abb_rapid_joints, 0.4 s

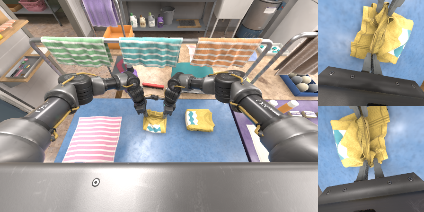R joints 68 5 -105 63 -60 3 59, 495 -36 903, -17 21 -96, 98 -1 -18, 17. L joints 67 12 -100 65 -63 1 52, 502 87 903, -17 -21 -96, -98 1 18, 4. Torso joints 946. Base. Head 0 58. Camera 119 0 1627, 53 0 -85, 0 -100 0
T_ROB_R: MoveAbsJ [68.2,5.3,-105.5,62.8,-59.8,3.4,59.2], vmax, fine, tool0;
T_ROB_R: g_MoveTo 16.5;
T_ROB_L: MoveAbsJ [66.5,11.9,-100.1,64.5,-63.3,1.1,51.8], vmax, fine, tool0;
T_ROB_L: g_MoveTo 3.9;
Set_torso [945.7];
Set_base [0.0,0.0,0.0];
Set_head [-0.1,58.1];

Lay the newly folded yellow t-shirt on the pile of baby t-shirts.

T_ROB_R: MoveAbsJ [68.2,5.8,-105.6,63.9,-58.5,1.0,59.3], vmax, fine, tool0;
T_ROB_R: g_MoveTo 18.1;
T_ROB_L: MoveAbsJ [66.6,12.2,-100.2,65.3,-62.2,-0.8,51.9], vmax, fine, tool0;
T_ROB_L: g_MoveTo 17.9;
Set_base [-0.1,0.0,0.0];
Set_head [0.0,58.0];
